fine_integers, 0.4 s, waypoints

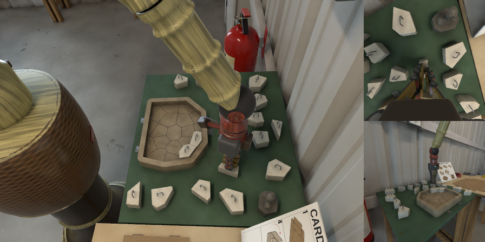R 598 -215 52, 0 0 -100, -62 -78 0, 3. Base. Camera 436 -567 780, 7 60 -80, 97 -23 -9
59798,-21458,5228,29655,-10358,-54,334,0,0,0

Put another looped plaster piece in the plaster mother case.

58696,-17225,9979,31138,-3813,-44,0,0,0,1
